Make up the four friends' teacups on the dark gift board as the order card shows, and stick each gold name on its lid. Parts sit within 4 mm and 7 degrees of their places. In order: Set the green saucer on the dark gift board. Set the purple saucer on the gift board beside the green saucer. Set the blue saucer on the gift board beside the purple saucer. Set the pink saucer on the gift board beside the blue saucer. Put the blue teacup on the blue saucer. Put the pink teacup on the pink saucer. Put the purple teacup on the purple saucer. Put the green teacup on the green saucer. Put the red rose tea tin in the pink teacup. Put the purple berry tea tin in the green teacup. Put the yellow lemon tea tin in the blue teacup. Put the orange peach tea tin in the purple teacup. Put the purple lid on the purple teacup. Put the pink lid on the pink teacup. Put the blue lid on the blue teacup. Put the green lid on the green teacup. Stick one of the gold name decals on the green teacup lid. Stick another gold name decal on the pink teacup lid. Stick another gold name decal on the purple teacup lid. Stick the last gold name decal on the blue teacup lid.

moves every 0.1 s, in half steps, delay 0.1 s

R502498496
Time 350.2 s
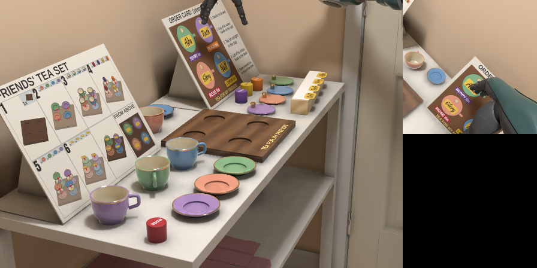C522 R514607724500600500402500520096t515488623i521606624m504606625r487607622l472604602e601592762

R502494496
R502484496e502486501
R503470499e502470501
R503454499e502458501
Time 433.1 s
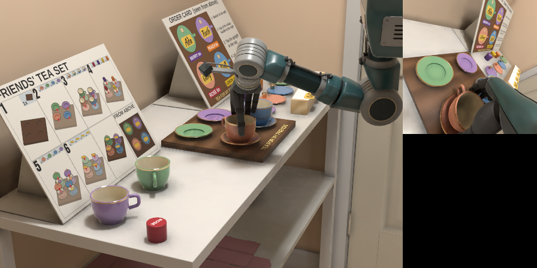C522 R520654638500600500493500600090t516495624i521599625m504599626r487599622l473598606e600633617

R501480498t500498500m500502500l500502499
R501474498500494500500
R500474500500486500500
R499476502500474500500
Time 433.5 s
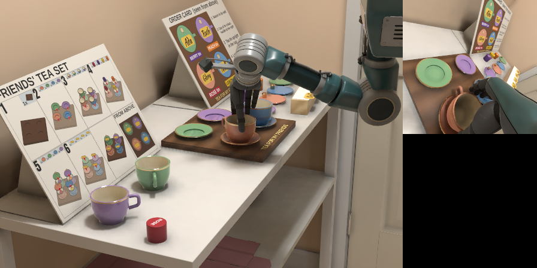C522 R520650637500600500490500600094t515492624i522601625m504602625r487602622l472601604e600633619

R499480502500464500500
R500484504500460500500
R500486504500460500500e533482546
R498488504500460500500e532480548
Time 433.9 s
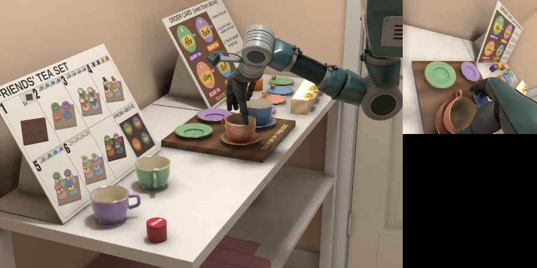C522 R519646639500600500467500594094t515492624i522601625m504602625r487602622l472601604e605630626

R499490502500458500500e535478547
R499492502499458502500e534478544
R499492502499458502500
R498492504500458500500
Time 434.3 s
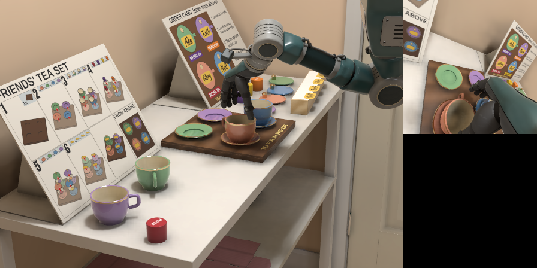C522 R519645640500600500438500579094t515492624i522601625m504602625r487602622l472601604e611626635

R498492504500460500500
R498494504500460500500
R498494504500460500500
R498494504500458500500
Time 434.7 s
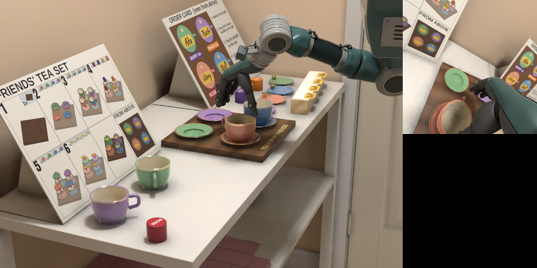C522 R518643641500600500421500561094t515492624i522601625m504602625r487602622l472601604e616620644

R497494503499458502500
R499496502499458502500
R499496502500460500500
R498496504500460500500
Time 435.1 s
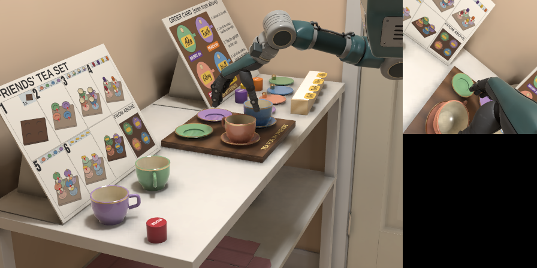C522 R518643642500600500405500532094t515492624i522601625m504602625r487602622l472601604e620612653

R497496503498460499500
R497496503498458499500
R498496504500458500500e504442549
R498496504500458500500
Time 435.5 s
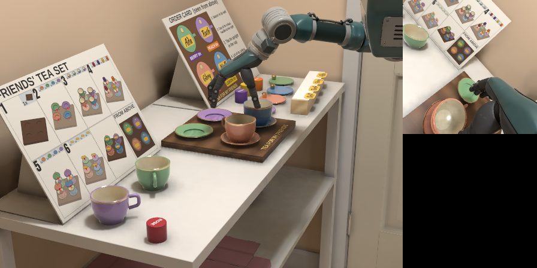C522 R517642643500600500400500507094t515492624i522601625m504602625r487602622l472601604e621602662

R499496502500460500500
R497496501500460500500
R497498501499460502500
R498498504500460500500
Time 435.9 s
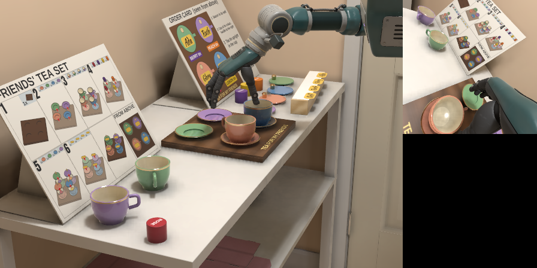C522 R517641644500600500403500476094t515492624i522601625m504602625r487602622l472601604e620591671

R498498504500464500500
R498498499500474500500
R501498498500482500500
hold
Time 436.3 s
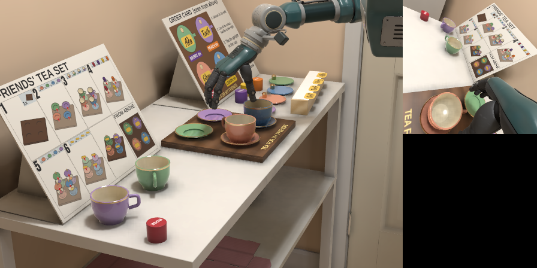C522 R517641644500600500409500458094t515492624i522601625m504602625r487602622l472601604e617584675

hold
R501500498
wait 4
R502500496
hold
hold
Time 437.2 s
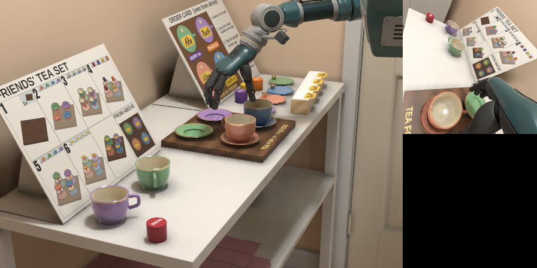C522 R517641644500600500410500456094t515492624i522601625m504602625r487602622l472601604e617584675

R502500496
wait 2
R506504492500496500500
R512510481500494500500
R522522468500490500500
R527534461500488500500
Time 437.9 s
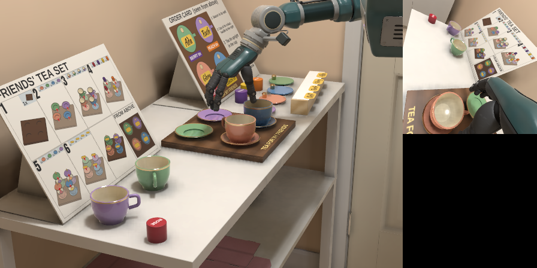C522 R519644641500600500412500453094t515492624i522601625m504602625r487602622l472601604e618585675

R521544470500490500500
R511550483500494500500
R502542494
R501528498
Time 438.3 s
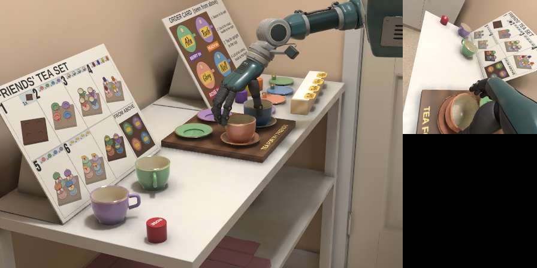C522 R522652638500600500414500448094t515492624i522601625m504602625r487602622l472601604e618589672

R502514496
hold
hold
Rt500502500i499496500m500498500r500498500l500498501
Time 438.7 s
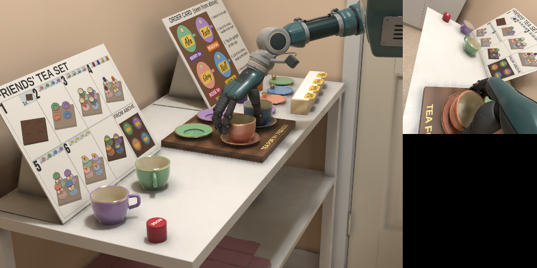C522 R522655637500600500414500448094t515492624i522601625m504602625r487602622l472601604e618590672

Rt500508500i499491500m500492500r500493500l500494503
Rt500511500i500487500m500488500r500489500l500491504
Rt500511500i500488500m500488500r500489500l500491504
Rt500510500i500495500m500490500r500490500l500492502
